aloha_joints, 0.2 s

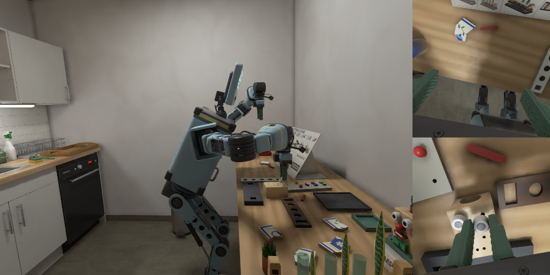R joints 127 68 -94 123 96 -92 51, 417 -315 101, -1 0 -100, 6 -100 0, 21. L joints 150 44 -76 108 126 -115 75, 377 209 354, 0 0 -100, 0 -100 0, 110. Torso joints 391. Base. Camera 187 -1363 451, -12 98 -14, 99 11 -5
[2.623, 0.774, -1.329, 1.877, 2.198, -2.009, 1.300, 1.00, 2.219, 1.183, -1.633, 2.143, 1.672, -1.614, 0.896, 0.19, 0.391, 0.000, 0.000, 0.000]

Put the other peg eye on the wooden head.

[2.624, 0.773, -1.329, 1.877, 2.199, -2.010, 1.301, 1.00, 2.193, 1.196, -1.644, 2.152, 1.643, -1.595, 0.892, 0.00, 0.391, 0.000, 0.000, 0.000]
